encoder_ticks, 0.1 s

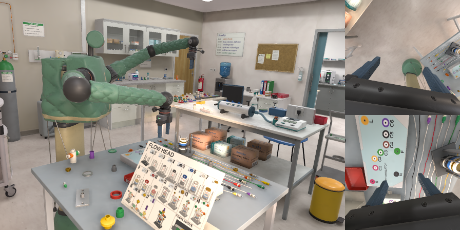R joints 97 62 -104 117 -91 81 73, 682 -323 187, 0 0 -100, 32 95 0, 77. L joints 135 57 -118 96 114 -99 34, 743 431 547, 0 0 -100, 0 -100 0, 110. Torso joints 753. Base. Camera 961 -1701 642, -16 96 -23, 98 18 5
3149,2753,862,3375,1011,2968,2876,77,3589,2700,702,3136,3344,925,2438,110,753,0,0,2048

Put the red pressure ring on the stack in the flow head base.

3149,2753,862,3375,1011,2968,2876,77,3589,2699,702,3136,3344,925,2438,110,753,30,51,1976
